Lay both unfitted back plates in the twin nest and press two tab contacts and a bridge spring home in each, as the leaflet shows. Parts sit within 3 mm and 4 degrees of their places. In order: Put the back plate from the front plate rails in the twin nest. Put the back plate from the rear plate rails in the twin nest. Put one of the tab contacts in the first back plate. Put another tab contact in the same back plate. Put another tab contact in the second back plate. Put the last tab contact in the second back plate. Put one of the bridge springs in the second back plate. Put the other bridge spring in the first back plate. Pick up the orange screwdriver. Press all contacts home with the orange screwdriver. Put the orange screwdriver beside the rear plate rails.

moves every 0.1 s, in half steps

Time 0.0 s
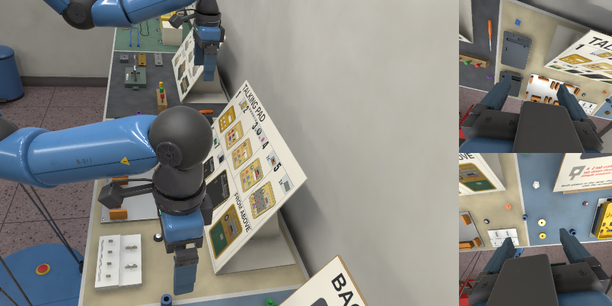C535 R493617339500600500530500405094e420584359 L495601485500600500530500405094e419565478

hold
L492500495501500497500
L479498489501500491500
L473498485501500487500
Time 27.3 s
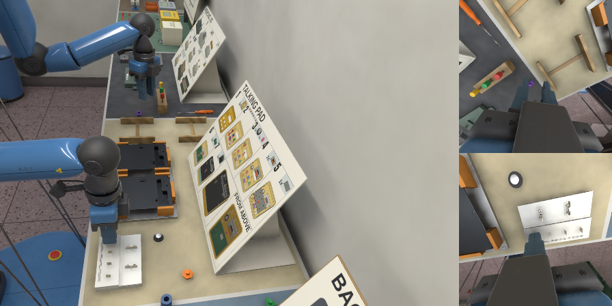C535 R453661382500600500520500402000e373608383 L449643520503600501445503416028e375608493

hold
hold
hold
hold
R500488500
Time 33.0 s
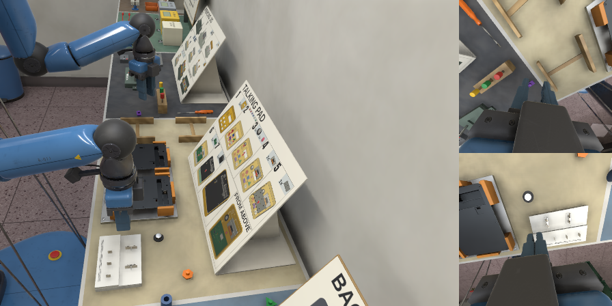C535 R459653384500600501520501402006e380609383 L449643520503600501445503416028e375608493

R473508442
R484516463
R493522481
R497524493
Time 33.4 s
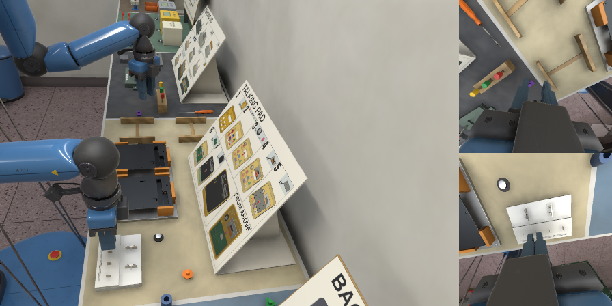C535 R455656375500600501520501402006e376608384 L449643520503600501445503416028e375608493

R499514498
R500504500
hold
hold
R500504500
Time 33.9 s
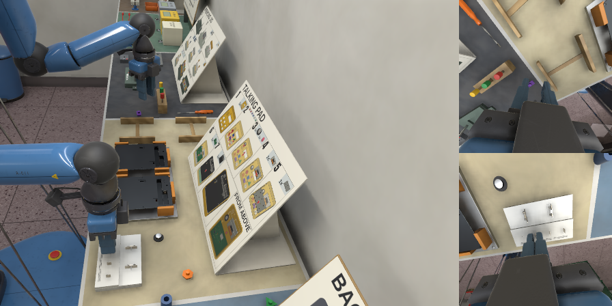C535 R454659375500600500520500402006e375608384 L449643520503600501445503416028e375608493

R500508500500498500500
R500508500
R500506500
R500504500
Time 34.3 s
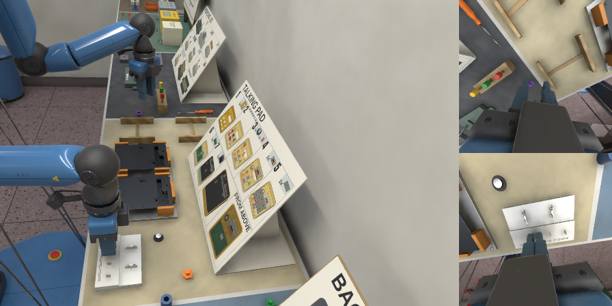C535 R454660375500600500521500402006e375608384 L449643520503600501445503416028e375608493

hold
hold
R500500500500500500494
hold
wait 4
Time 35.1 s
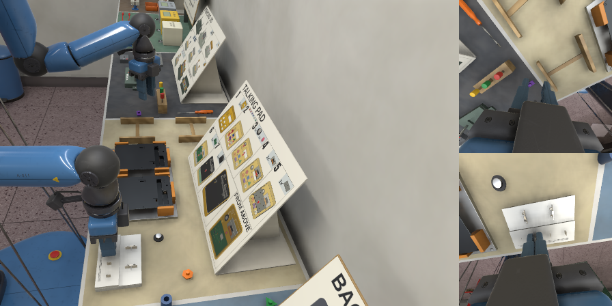C535 R454661375500600500521500402002e375608384 L449643520503600501445503416028e375608493

hold
hold
hold
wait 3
R500486500
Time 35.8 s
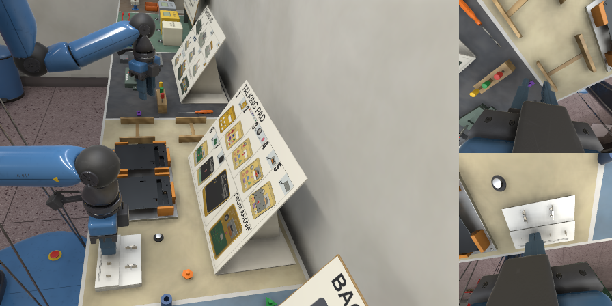C535 R455661375500600500521500402000e375608384 L449643520503600501445503416028e375608493

R501472502
R504462516
R508460533
R517474560
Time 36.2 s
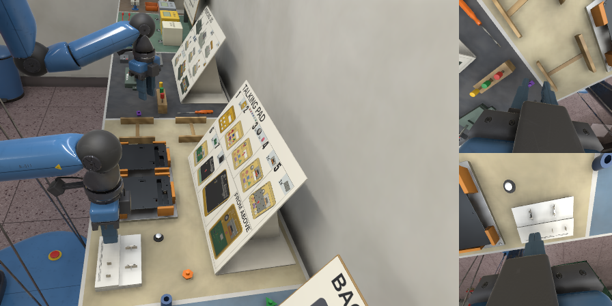C535 R456653379500600500521500402000e377608383 L449643520503600501445503416028e375608493

R523492583
R525498593
R526500595
R527500597
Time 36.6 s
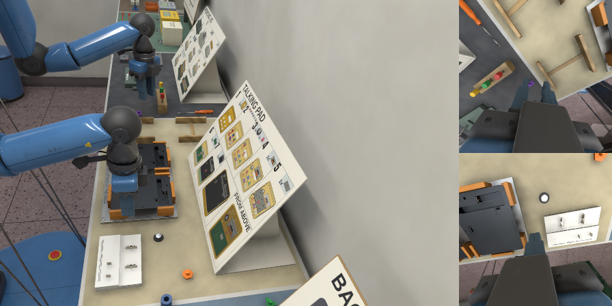C535 R461652398500600499521499402000e384609383 L449643520503600501445503416028e375608493

R527500597
R526500595
R527500592
R526500591
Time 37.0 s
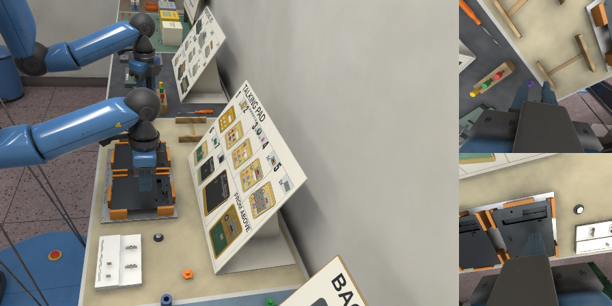C535 R466652417500600499521499402000e395608387 L449643520503600501445503416028e375608493

R524500585
R518506564
R511512539
R504518516
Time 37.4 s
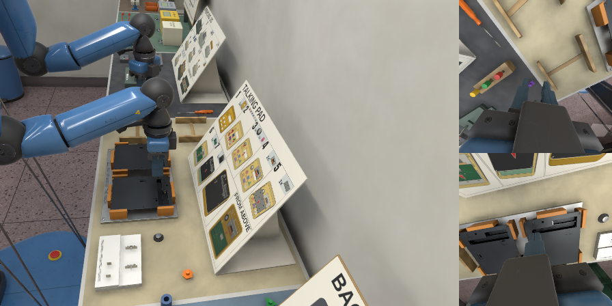C535 R471654433500600500521500402000e403606393 L449643520503600501445503416028e375608493

R500520504
R500514500
R500504500500498500500
hold
